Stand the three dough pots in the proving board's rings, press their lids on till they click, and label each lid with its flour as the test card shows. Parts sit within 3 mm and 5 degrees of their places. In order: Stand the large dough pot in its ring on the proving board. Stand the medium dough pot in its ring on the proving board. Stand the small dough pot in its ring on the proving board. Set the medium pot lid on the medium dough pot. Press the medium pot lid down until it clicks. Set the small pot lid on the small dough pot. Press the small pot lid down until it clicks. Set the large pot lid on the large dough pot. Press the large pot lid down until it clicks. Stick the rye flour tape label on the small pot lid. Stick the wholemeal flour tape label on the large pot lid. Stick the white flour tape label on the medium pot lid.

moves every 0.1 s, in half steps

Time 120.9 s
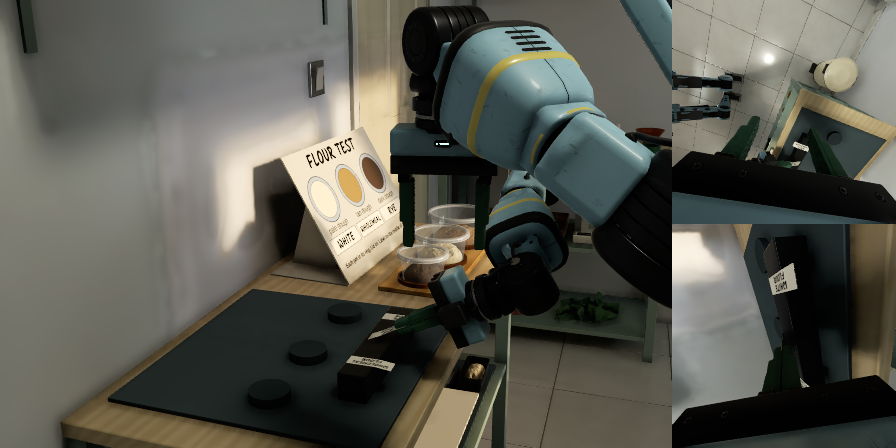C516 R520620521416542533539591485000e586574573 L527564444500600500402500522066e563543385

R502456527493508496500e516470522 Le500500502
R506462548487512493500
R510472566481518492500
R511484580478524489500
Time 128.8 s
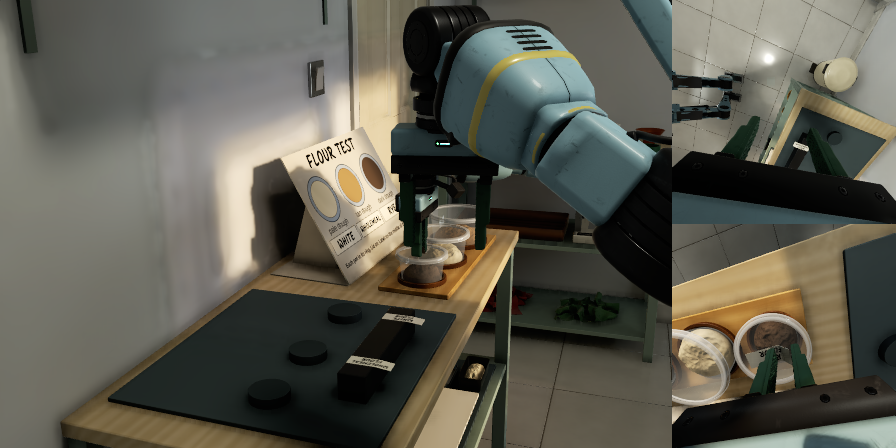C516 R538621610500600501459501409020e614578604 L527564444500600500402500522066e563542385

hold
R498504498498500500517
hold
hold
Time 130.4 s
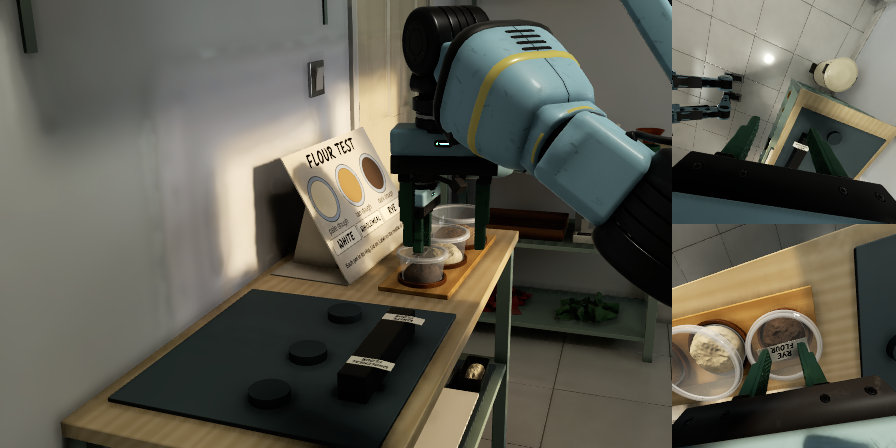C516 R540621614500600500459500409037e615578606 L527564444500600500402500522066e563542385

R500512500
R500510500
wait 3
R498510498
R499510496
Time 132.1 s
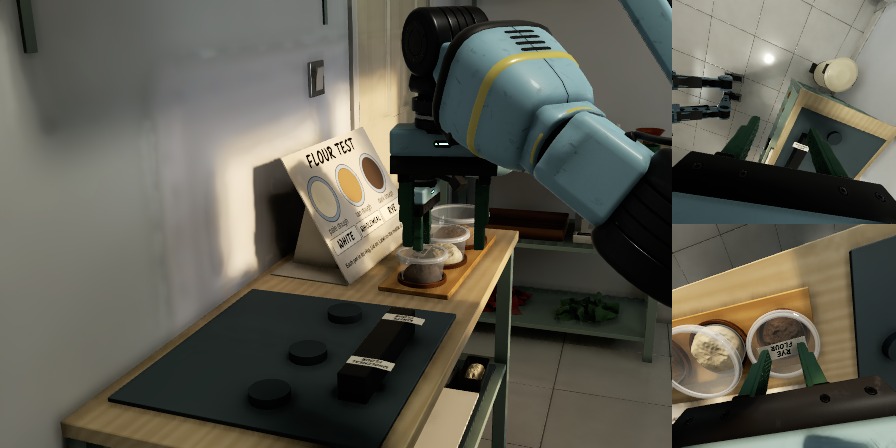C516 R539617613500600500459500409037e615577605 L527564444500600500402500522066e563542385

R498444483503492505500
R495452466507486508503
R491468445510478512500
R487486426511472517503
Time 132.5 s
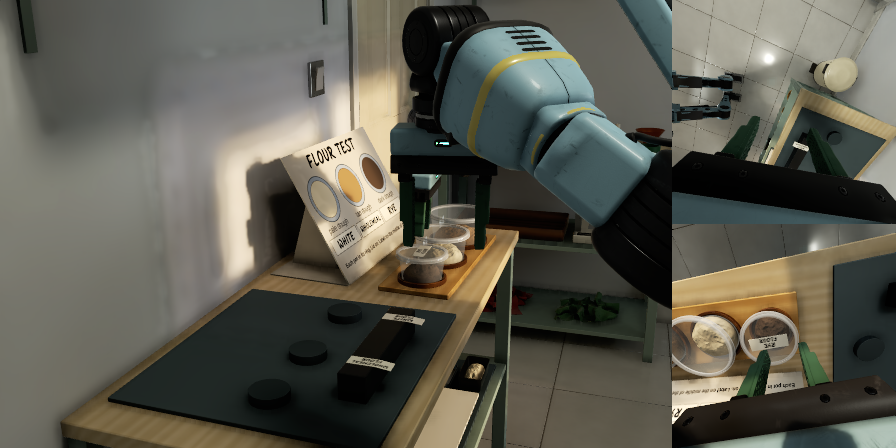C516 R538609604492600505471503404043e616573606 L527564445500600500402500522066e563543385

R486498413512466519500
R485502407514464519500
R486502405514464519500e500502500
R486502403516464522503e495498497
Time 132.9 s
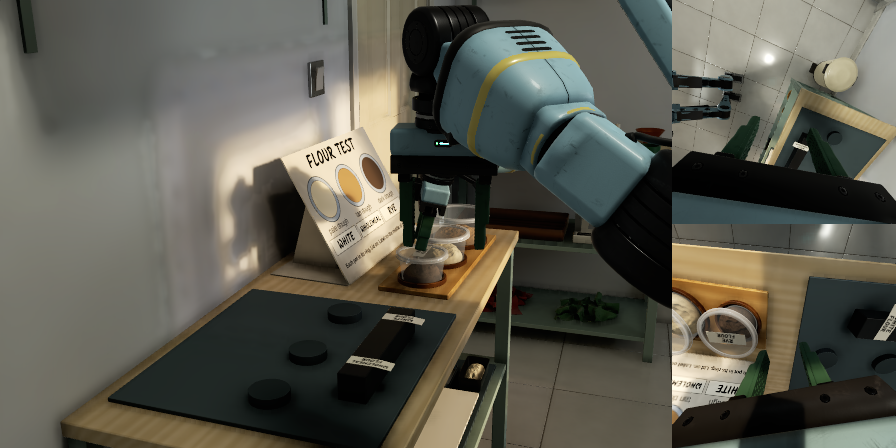C516 R535609584475596512496512401046e618574607 L527564445500600500402500522066e563543385

R486502405518464520500e491494494
R487502407519464518500
R487502409523466517500
R487504411525468516500
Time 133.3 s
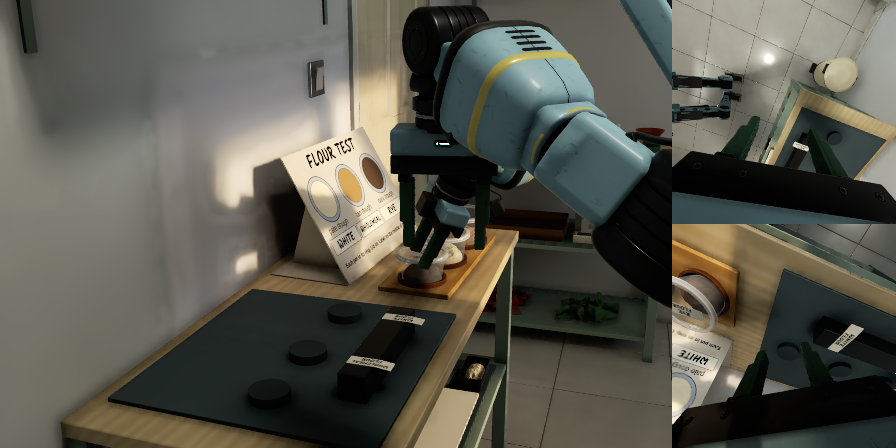C516 R533609565459589519518529406046e614573604 L527564445500600500402500522066e563543385

R485502409527468516500
R487500411527468516500
R489500412527468516500e455488462
R489500410527468516500e454486457 Le498504502
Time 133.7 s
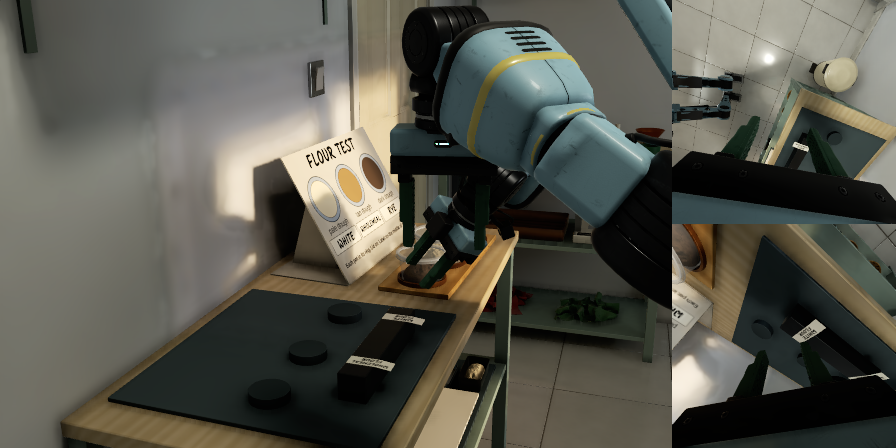C516 R530610545443578525534550420046e604572597 L527564444500600500402500522066e563543385

R489500410530470515500e450488448
R487500407532472515500e444486439
R488500405534474514500
R488498405534476512500
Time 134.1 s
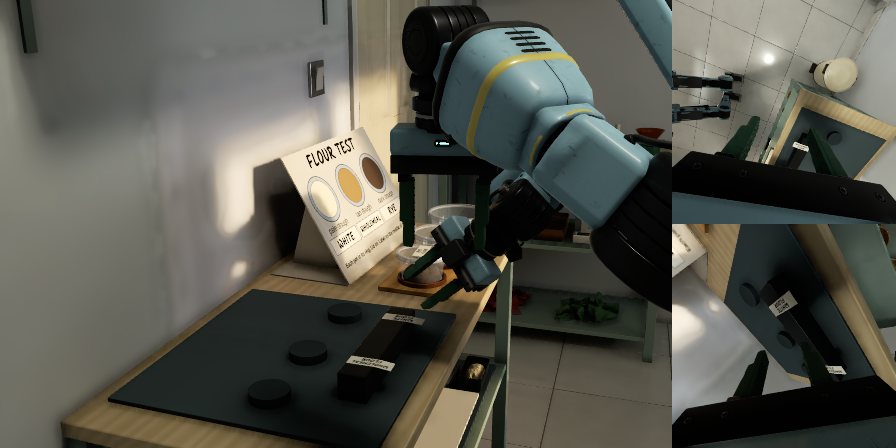C516 R527609525430565529542571443046e593569583 L527564444500600500402500522066e563543385

R488500405536476512500
R488500405536478512500e453484406
R489502408536478514500e460480401
R490504416532480511500
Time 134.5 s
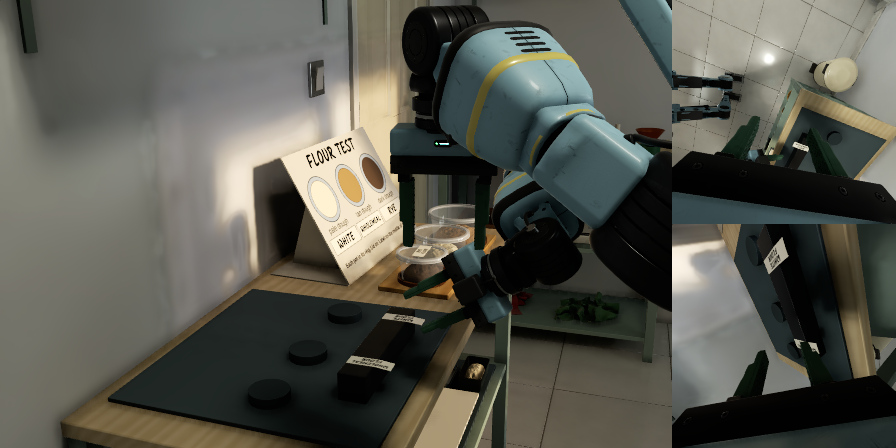C516 R525610505419549533541587472046e583566563 L527564444500600500402500522066e563543385

R488516434525484507500
R485528456519490506500
R484536478511494505500
R487536493
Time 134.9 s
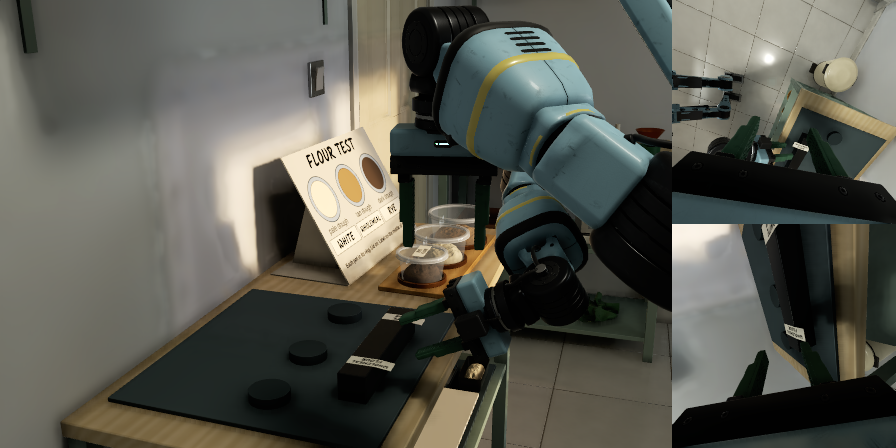C516 R522616497416542533539591485046e579568551 L527564444500600500402500522066e563543385

R491528502
R495518503
R498508502
hold
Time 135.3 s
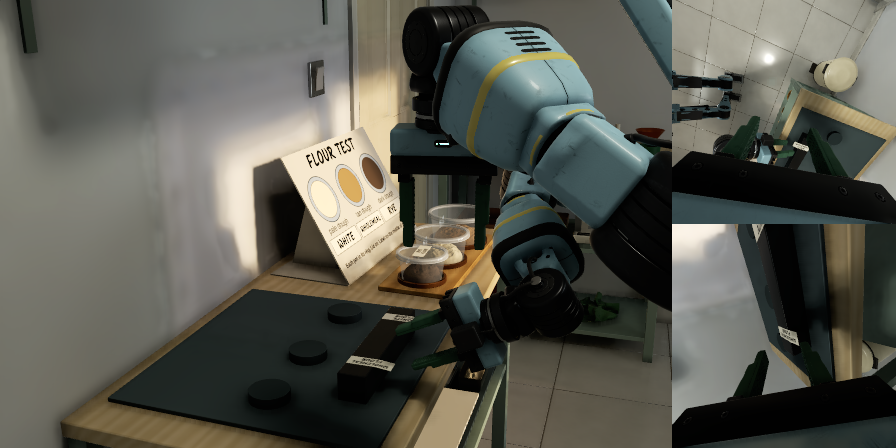C516 R521619497416542533539591485046e578571551 L527564444500600500402500522066e563543385

R500500500
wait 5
R498502502
R493506503
R489512504
R484516507
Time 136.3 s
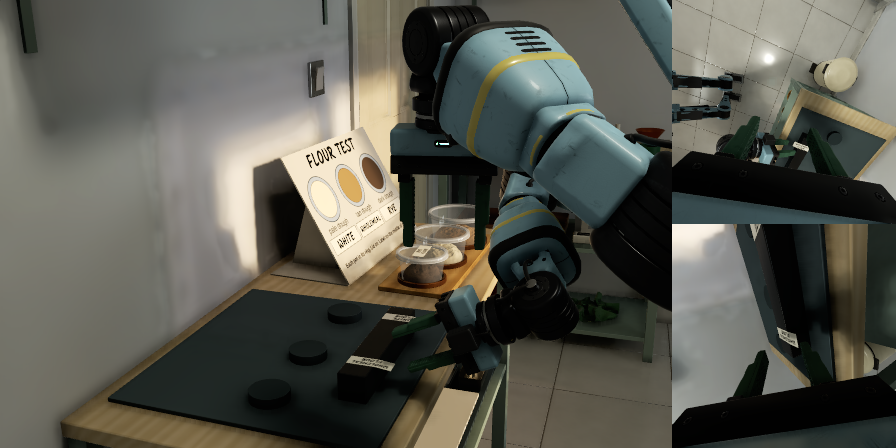C516 R519621498416542533539591485046e578572551 L527564444500600500402500522066e563543385

R477520509
R471520510e500506502
R473516511
R478512507
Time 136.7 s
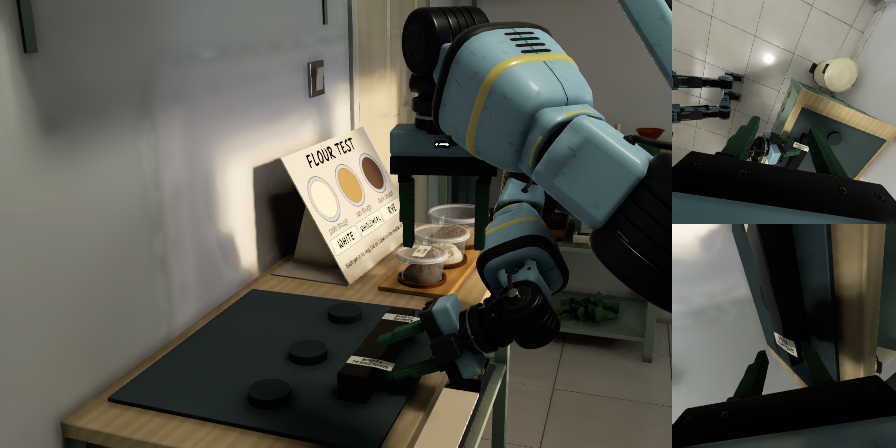C516 R513624500416542533539591485046e578574551 L527564444500600500402500522066e563543385

R484508507
R491506504
hold
hold
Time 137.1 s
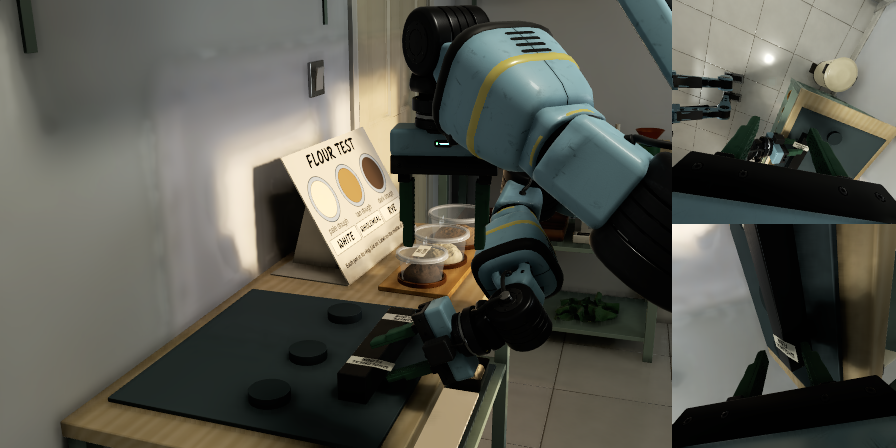C516 R512625501416542533539591485046e578575551 L527564445500600500402500522066e563543385

R500500500500500500460
R500500500500500500460
R498500500500500500461
hold
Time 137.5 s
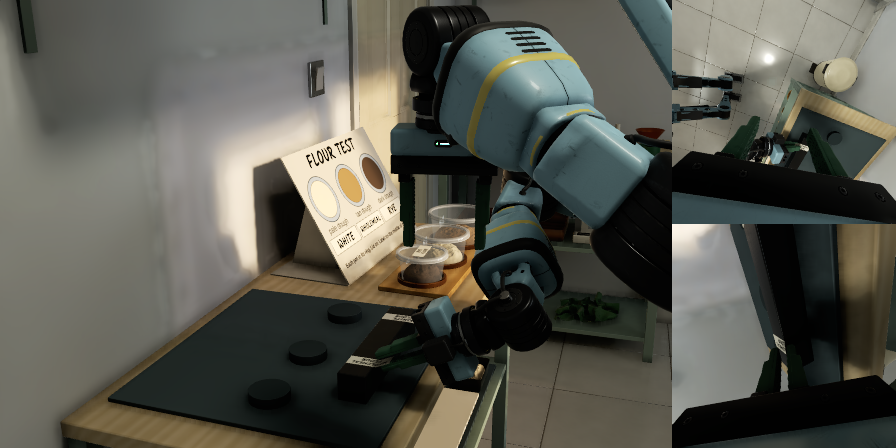C516 R511625501416542533540591485003e578575551 L527564445500600500402500522066e563543385

R500500500
hold
hold
hold
R500494500
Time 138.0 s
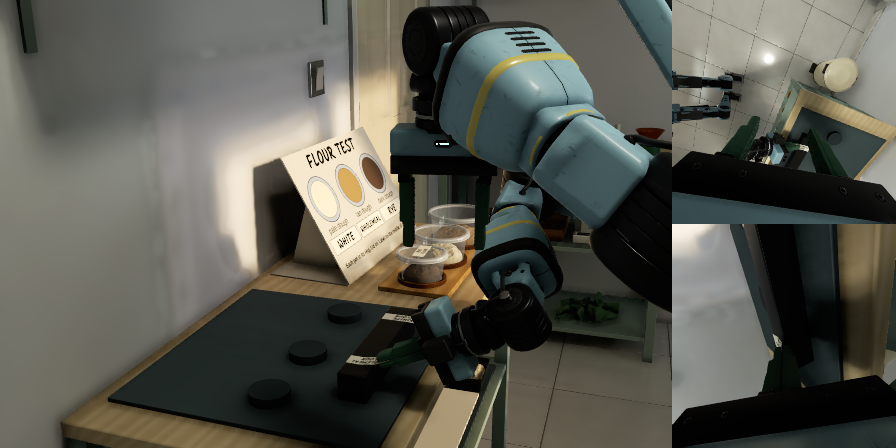C516 R511625501416542533539591485000e578575551 L527564444500600500402500522066e563543385

R500486500
R500472500
R500462500
R500456500
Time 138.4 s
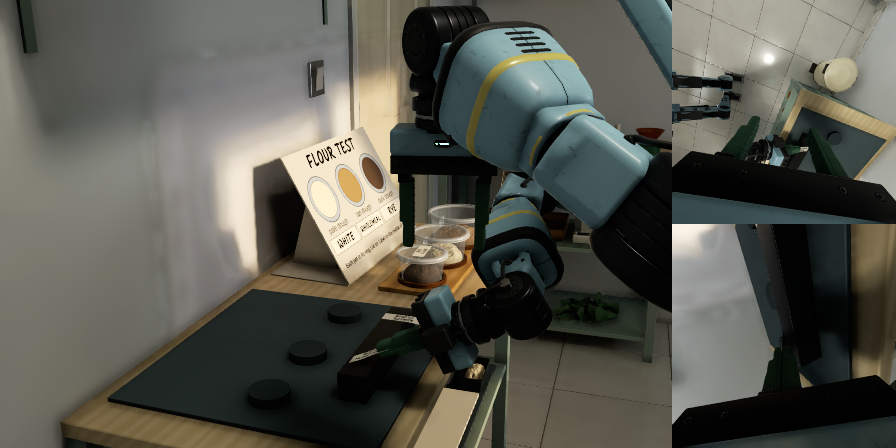C516 R512620501416542533539591485000e579572552 L527564445500600500402500522066e563543385

R500458500e503472503
R500468500e504478501
R500482500e502488500
R500492500
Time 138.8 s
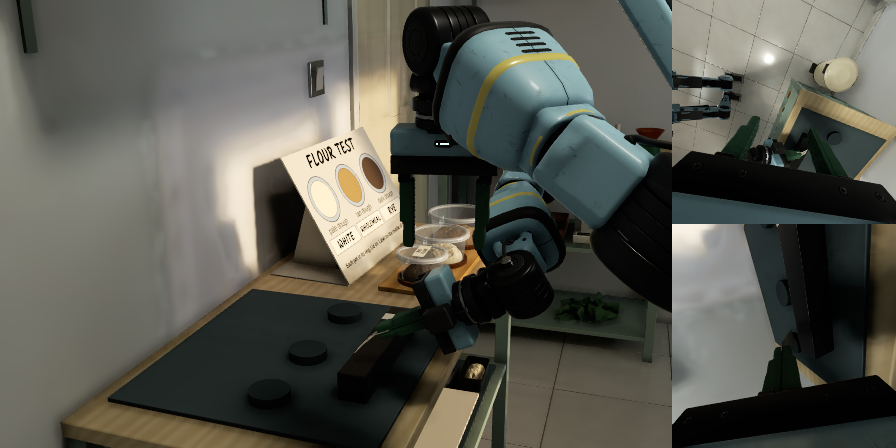C516 R512613501416542533539591485000e579568553 L527564444500600500402500522066e563543385

hold
hold
hold
hold
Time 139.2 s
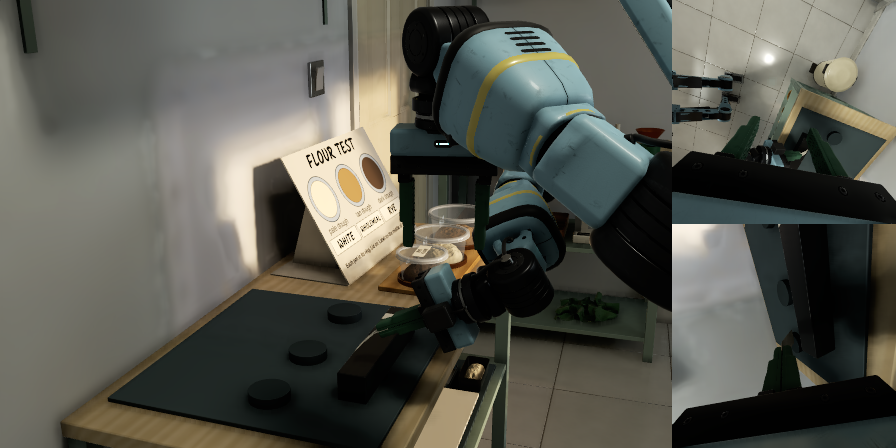C516 R512613501416542533539591485000e579567553 L527564444500600500402500522066e563543385

B500497500
B499491500
R500500502 B498485500
B497480500
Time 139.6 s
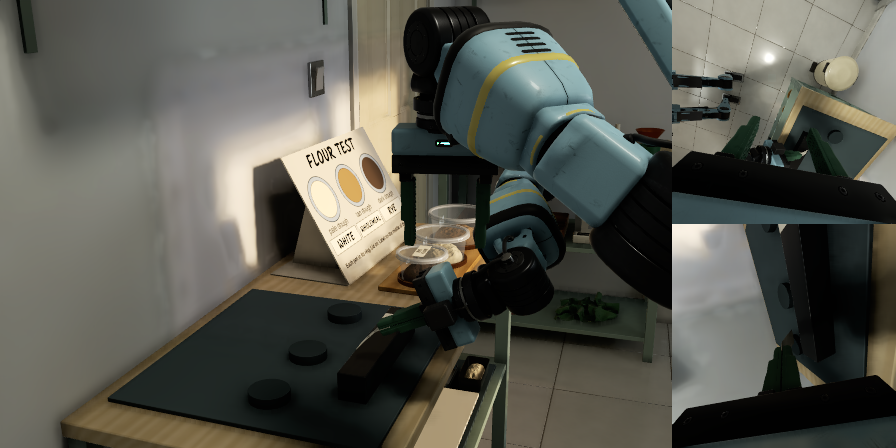C516 R513613504416542533539591485000e581567556 L528564447500600500402500522066e564543388

B496475501
B495471501
B495468501
B495465501
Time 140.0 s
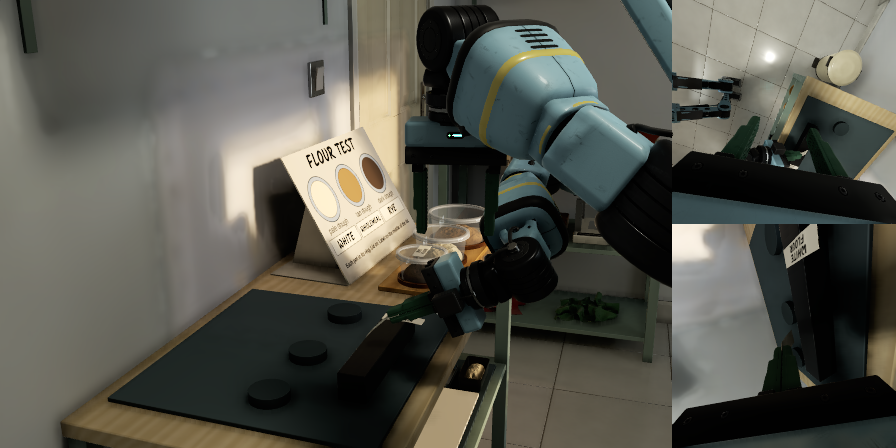C516 R517613515415542533539591485000e585567567 L533564458500600500402500522066e569543399

B494464501
B494464501
B495465501
B495467501
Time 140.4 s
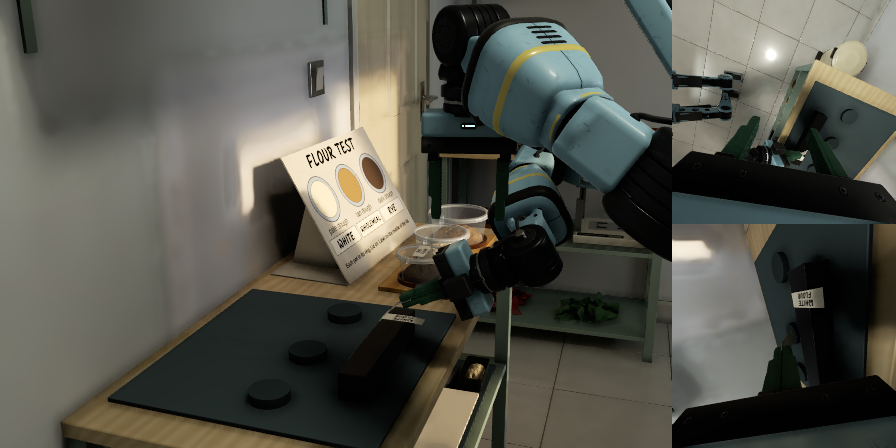C516 R523613529415542532539591485000e590567581 L539564473500600500402500521066e575543413

B495470500
B496473500
B497478501
B497483501
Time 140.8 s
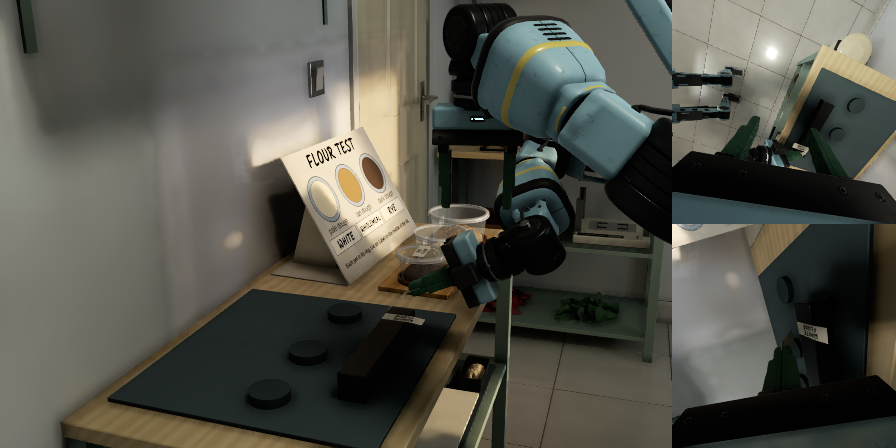C516 R527613540415542532539591485000e594567592 L543564484500600500402500521066e579543424

B498489500
B499494500
hold
hold
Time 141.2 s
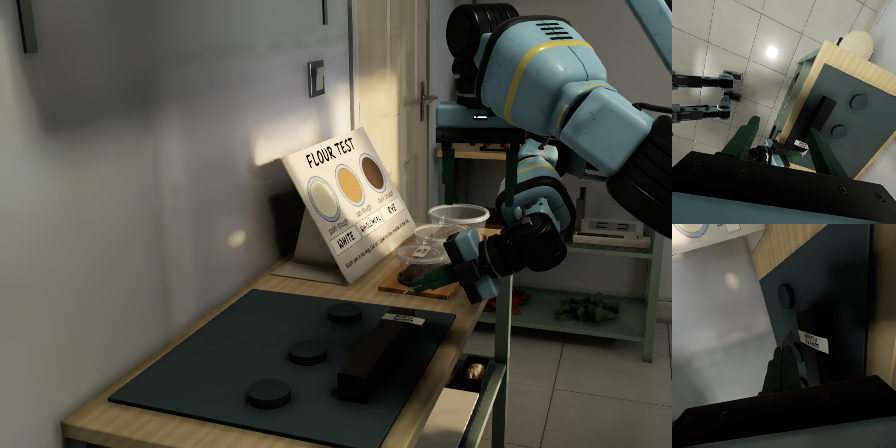C516 R528613543415542532540591485000e596567595 L544564487500600500402500521066e581543427

hold
hold
hold
R504498511498502500500
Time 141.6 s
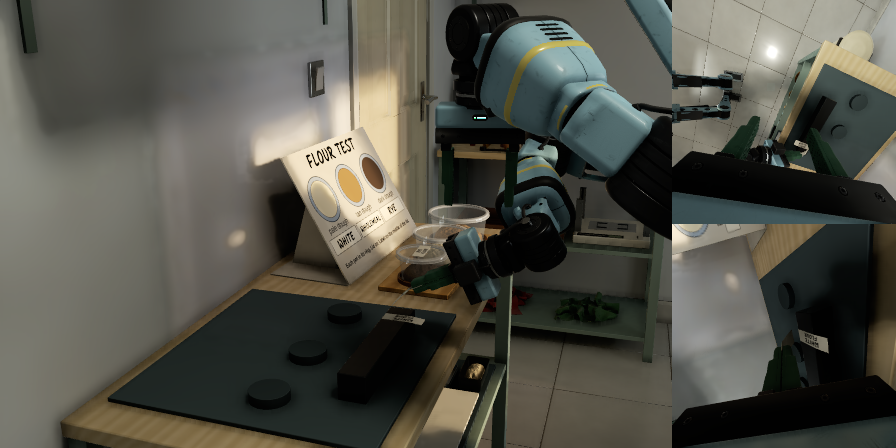C516 R528613542415542532540591485000e596567595 L544564486500600500402500521066e580543427

R507496526495506497500
R514492550487512493500
R519490572481518492500
R525488591478522489500e530490578
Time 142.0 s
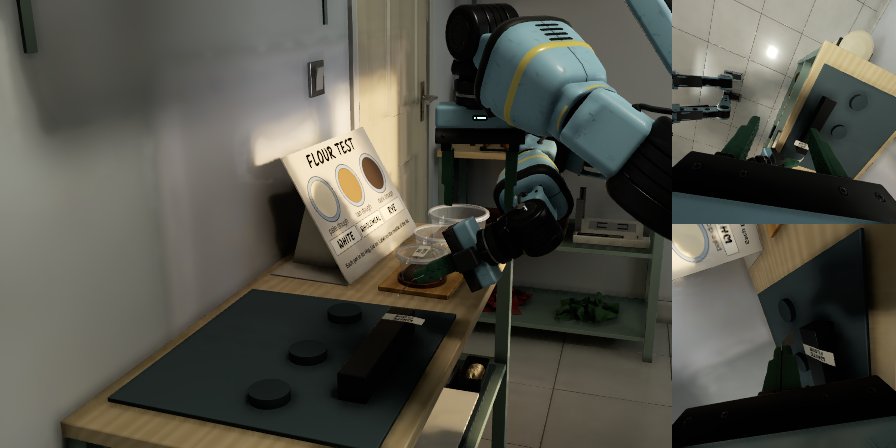C516 R531611552420548535541587474000e598567604 L544564486500600500402500521066e580543427

R527486604476526489500e537486582
R528482606476528489500
R532486609476528487500
R532486609476530487500
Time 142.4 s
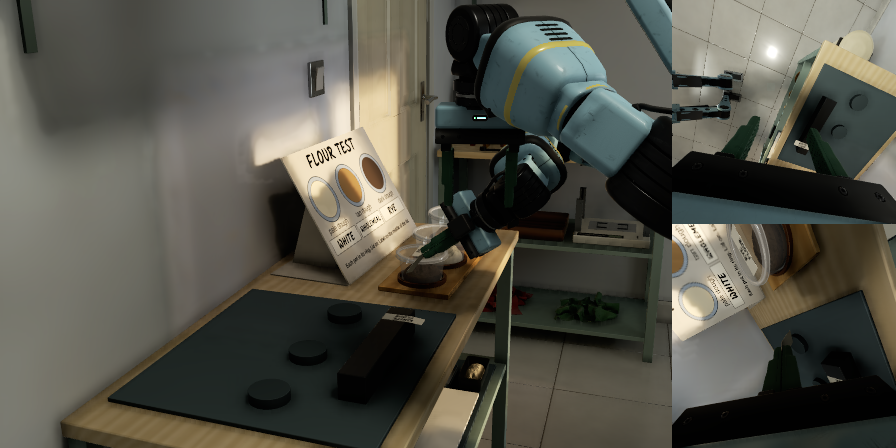C516 R537608575432562539541577451000e607566622 L544564486500600500402500521066e580543427

R532488609478532487500e551502568
R532490607480534489500e552496560
R532490609480536489500e553500557
R532490609482534488500e554502553
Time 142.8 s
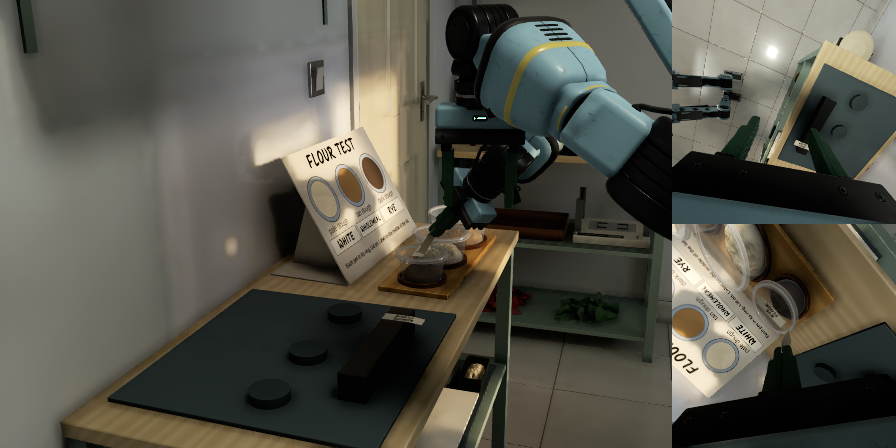C516 R544606598448574543533564430000e618566636 L544564486500600500402500521066e580543427

R532488609482534488500e550500544
R534490606482536488500e549500539
R534492608484536488500
R534492608488536489500
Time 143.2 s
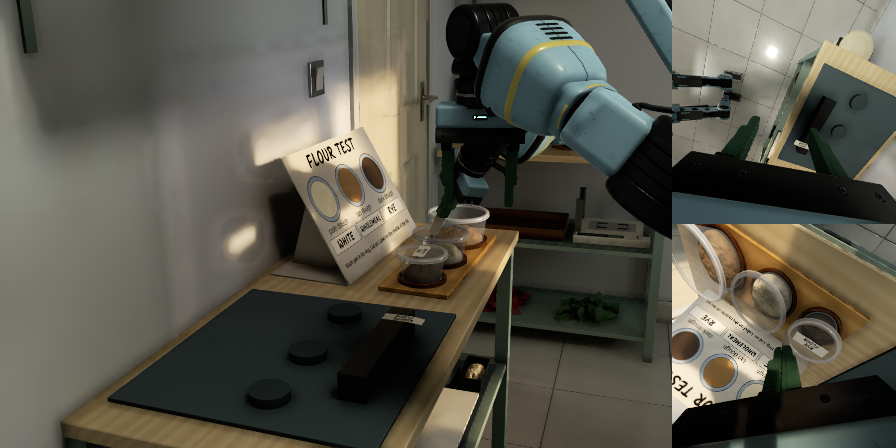C516 R551603622466584543518551416000e629566645 L544564486500600500402500521066e581543427

R534492610490538490500
R534492608492538488500
R536492608492538488500e526496514
R534492608494538489500e522496511
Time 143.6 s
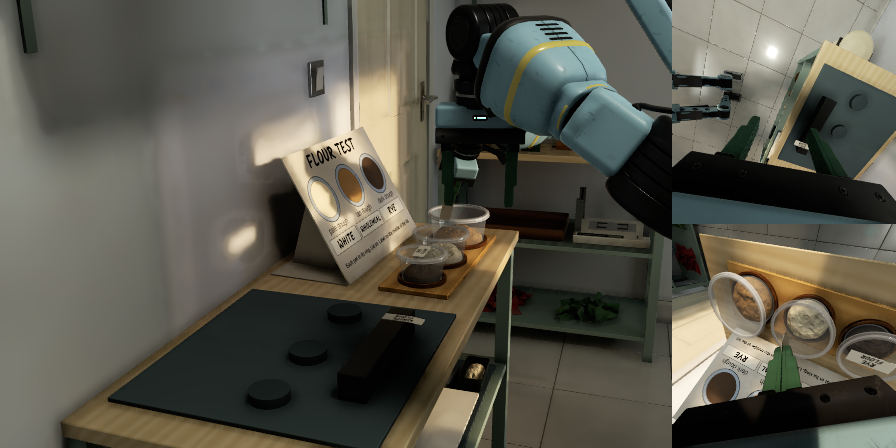C516 R558602645486589544497544410000e636567650 L544564486500600500402500521066e581543427

R534492608496538489500e513494505
R534494606496538489500
R535494604496538489500
R529496592496534491500
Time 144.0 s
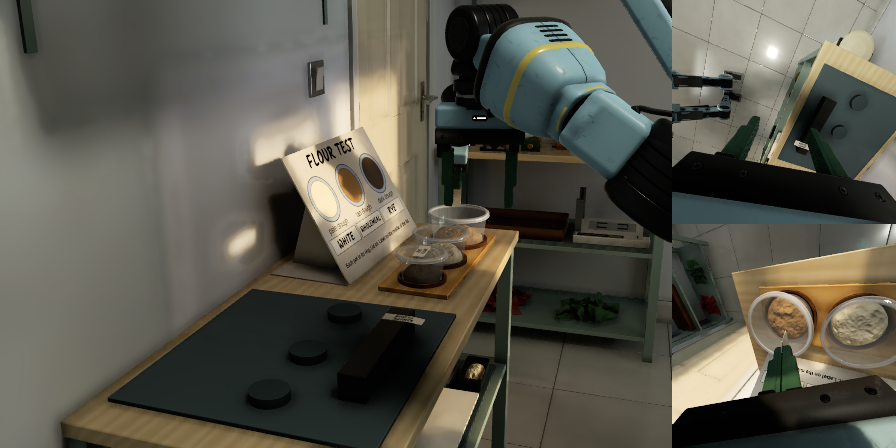C516 R566600668506591541475541412000e638567651 L544564486500600500402500521066e580543427

R524506577495528493500
R517518553493520494500
R508528528492512500500
R500532508487506505500
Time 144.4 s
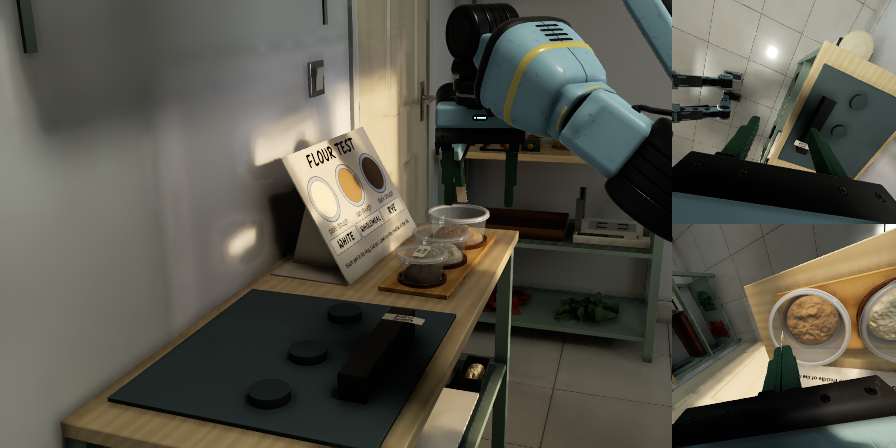C516 R569604680515593534462537415000e636568650 L544564486500600500402500521066e580543427

R497532495479502510500
R494524489473500512500e513506507
R494518489468500514500
R494510489470500514500
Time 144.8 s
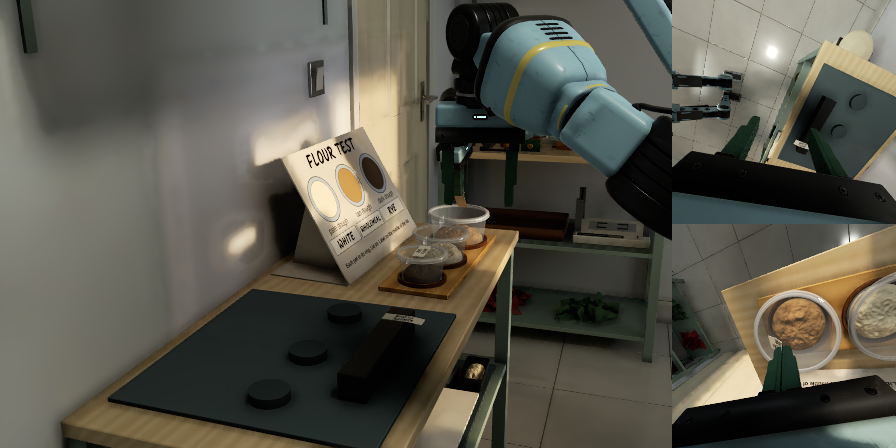C516 R568609678507599515460517410000e638570651 L544564486500600500402500521066e581543427

R496510491475500513500
R497506493481500510500
R499504496487500505500
hold
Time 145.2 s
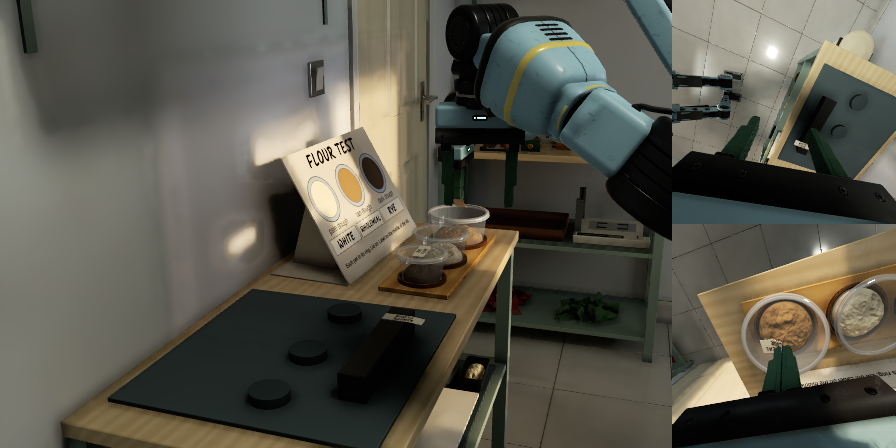C516 R568611677500600501459501409000e639572652 L544564486500600500402500521066e580543427

hold
hold
hold
hold
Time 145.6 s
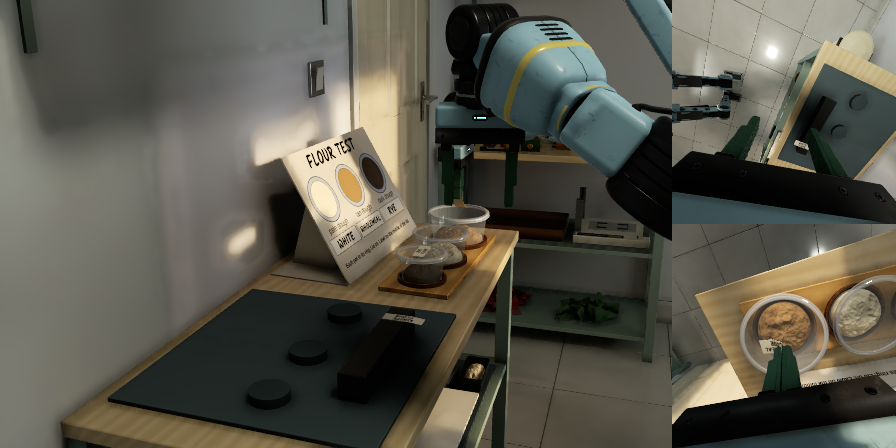C516 R568611677500600500459500409000e639572652 L544564486500600500402500521066e580543427

hold
R498500498
hold
hold
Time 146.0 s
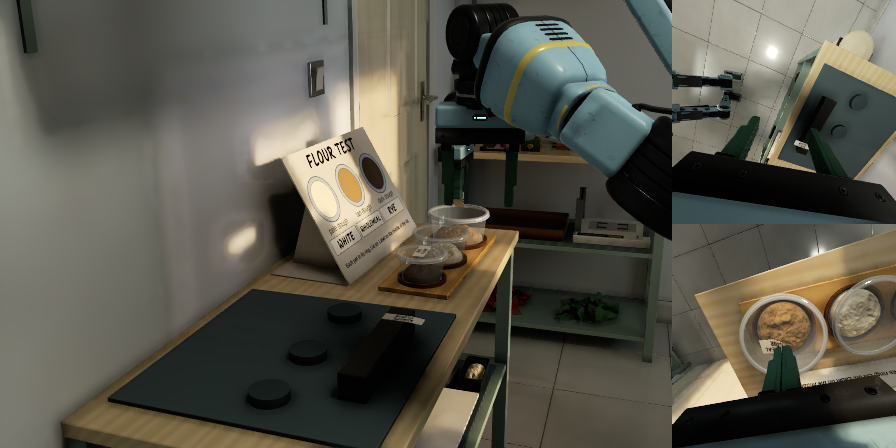C516 R568611677500600500459500409000e639572652 L544564486500600500402500521066e580543427

hold
hold
hold
hold
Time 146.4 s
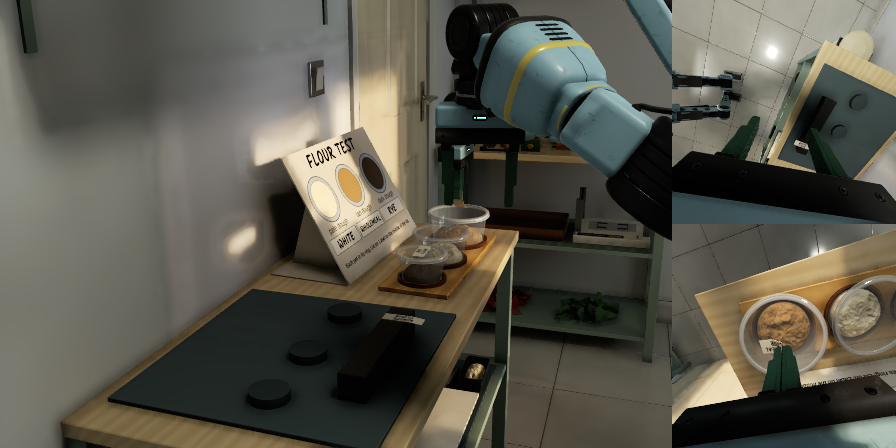C516 R568611677500600500459500409000e639572652 L544564486500600500402500521066e580543427

R500502498
hold
R499506496
R499508494
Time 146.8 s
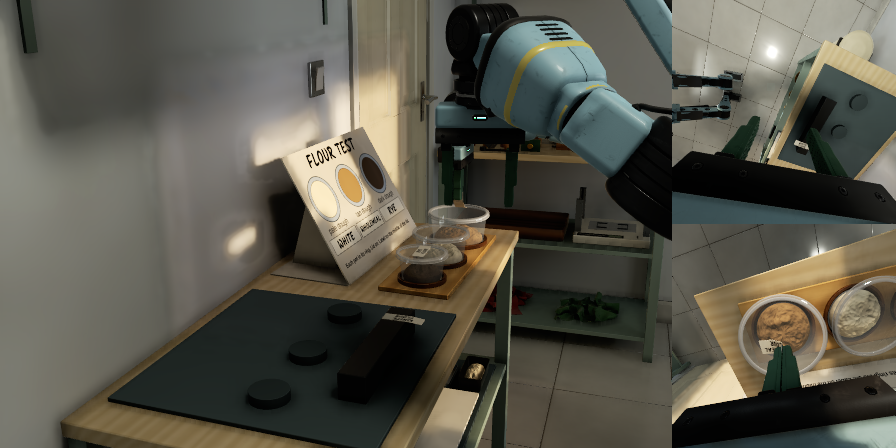C516 R568611676500600500459500409000e639572652 L544564486500600500402500521066e580543427

R499512494
R497512493
R497514493
R497514495
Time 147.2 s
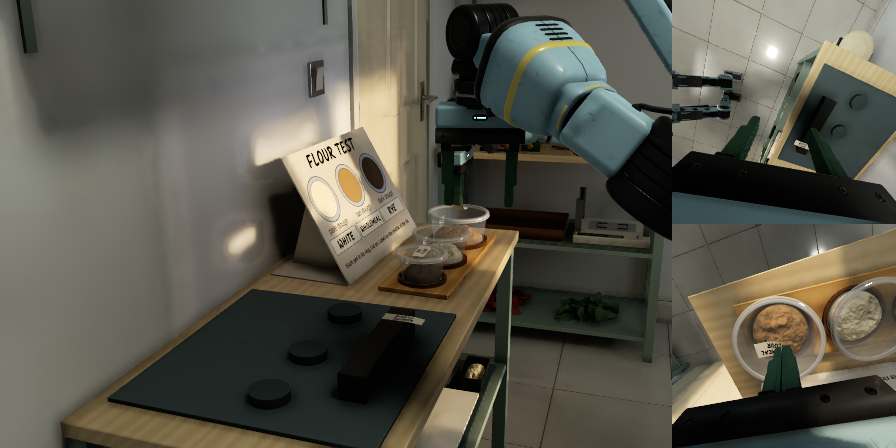C516 R567614675500600500459500409000e639574653 L544564486500600500402500521066e580543427

R498514498
R498512498
R500510500
R500506500
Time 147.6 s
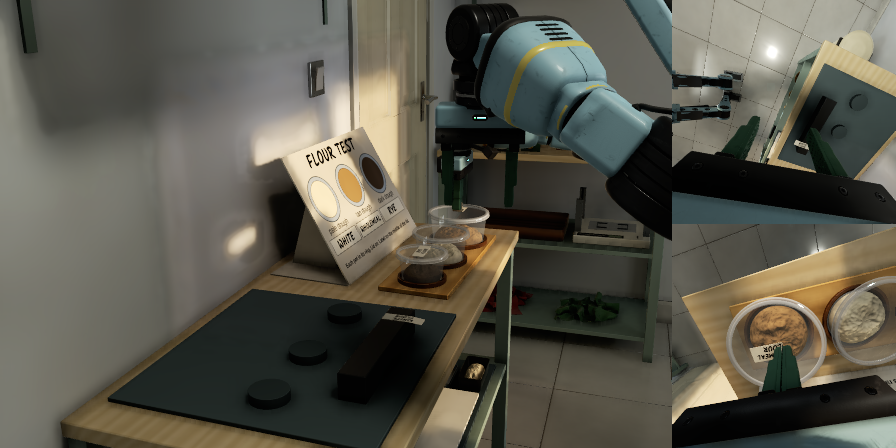C516 R567617674500600500459500409000e640575653 L544564486500600500402500521066e580543427

hold
hold
R500500500500500500520
hold
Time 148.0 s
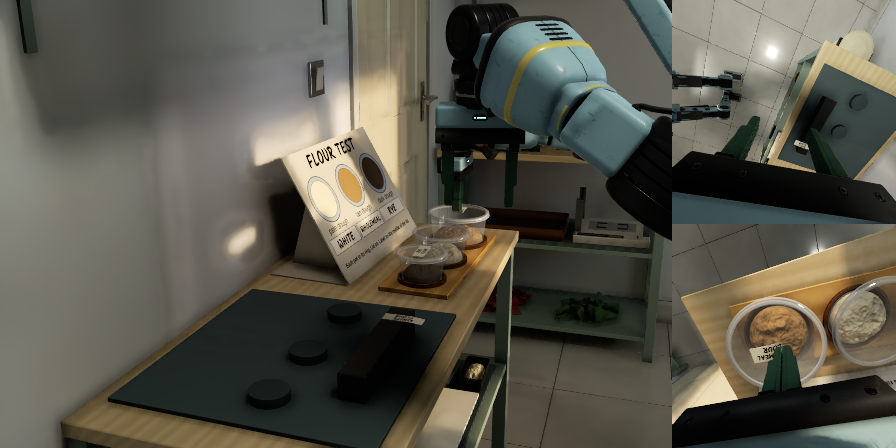C516 R567617674500600500459500409006e640575653 L544564486500600500402500521066e580543427

hold
hold
hold
R498500498
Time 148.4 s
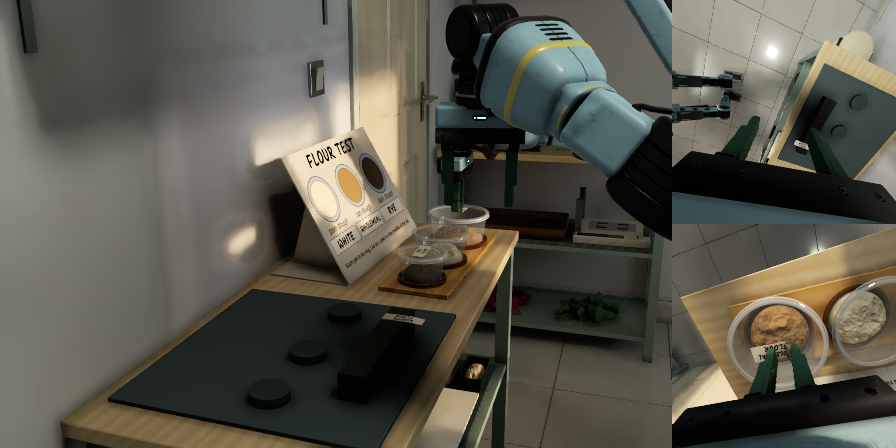C516 R567617674500600500459500409020e640575653 L544564486500600500402500521066e580543427

R498502498
R497506493
R496508491
R495508493
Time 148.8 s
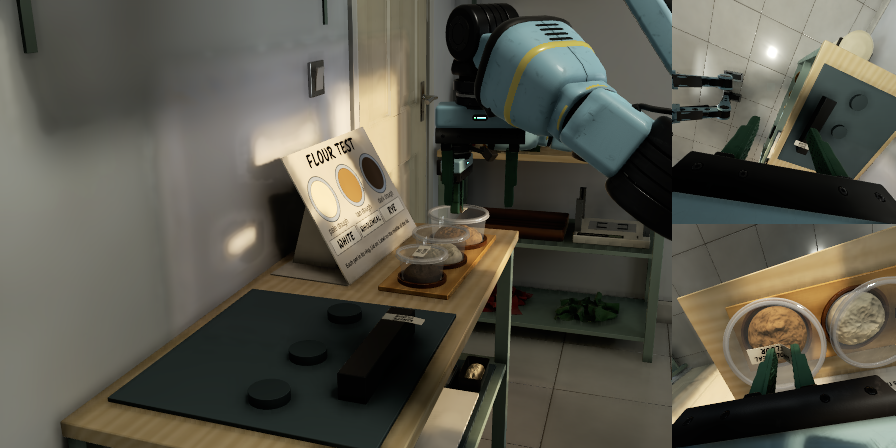C516 R566618673500600500459500409020e640576653 L544564486500600500402500521066e580543427

R497508493
R499508496
R498508498
hold
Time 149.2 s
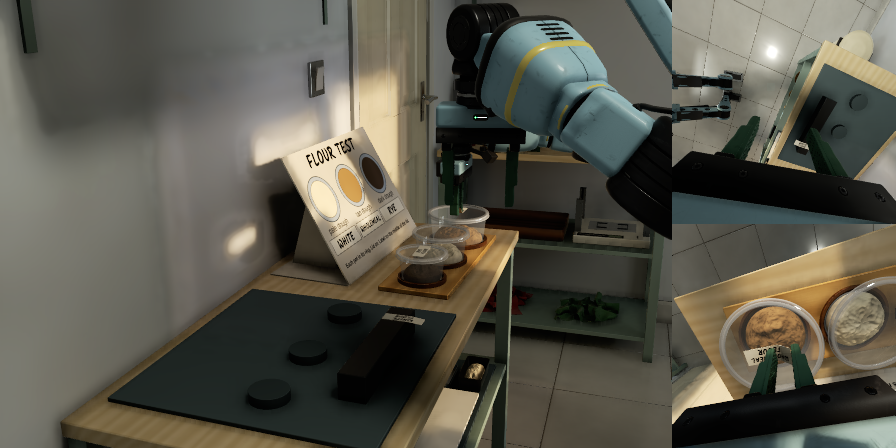C516 R566619672500600500459500409020e640576653 L544564486500600500402500521066e580543427

hold
R500506498
R500504498
hold
R498504498498500500517
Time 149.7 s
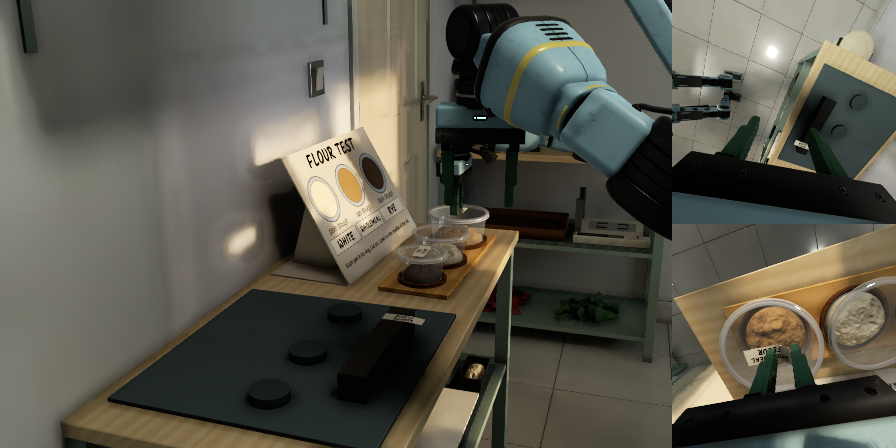C516 R566619672500600501459501409020e640576653 L544564486500600500402500521066e580543427

hold
hold
hold
hold
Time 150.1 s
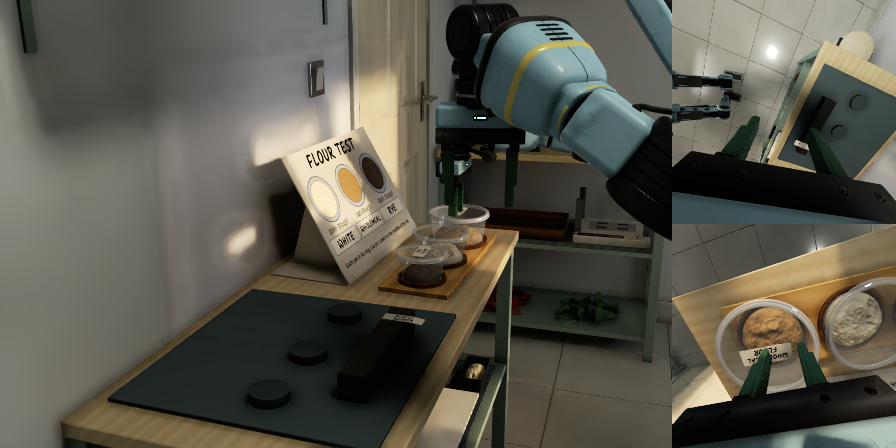C516 R566619671500600500459500409037e639576653 L544564486500600500402500521066e580543427

R502500502
R503496505
R503490507
R504486509
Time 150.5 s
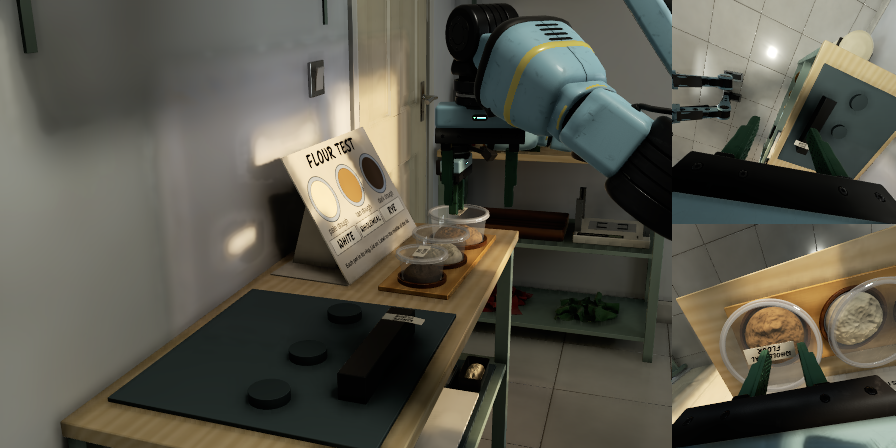C516 R566617673500600500459500409037e639576653 L544564486500600500402500521066e580543427

R507490514
R510496521
R510504521
R507510514
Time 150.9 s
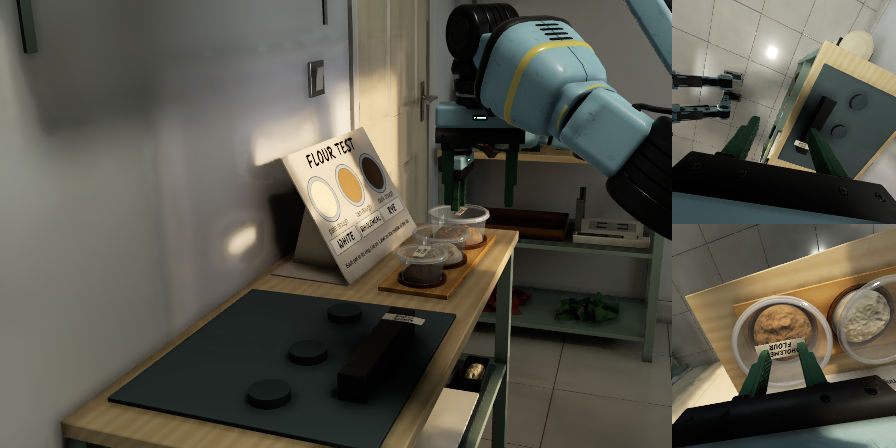C516 R568617676500600500459500409037e640575653 L544564486500600500402500521066e580543427

R503514507
R502516502
R500512500
R500510500
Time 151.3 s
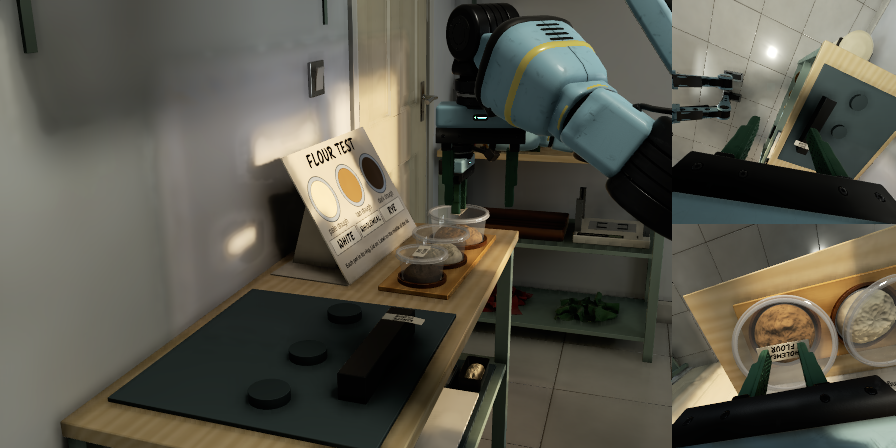C516 R568619677500600500459500409037e640576653 L544564486500600500402500521066e580543427

R500512500
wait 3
R498512500
R496512499
R497512497
hold
hold
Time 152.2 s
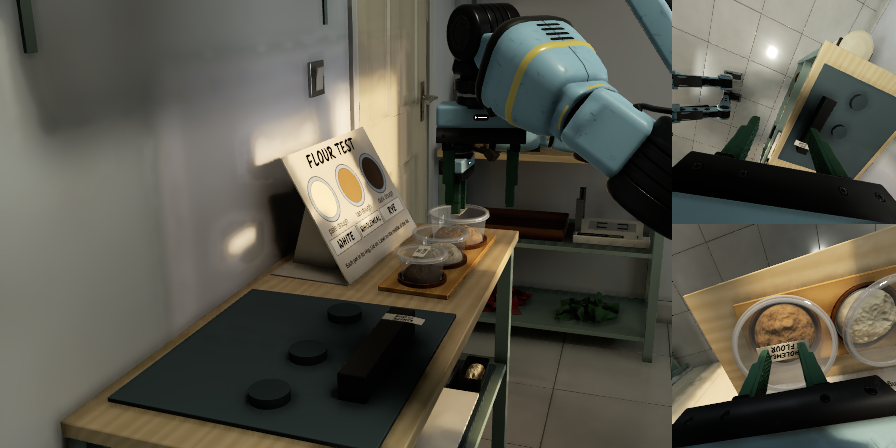C516 R568619677500600500459500409037e640576653 L544564486500600500402500521066e580543427

R496504499
R497494497
R497472497e497482497
R497452495e497474495
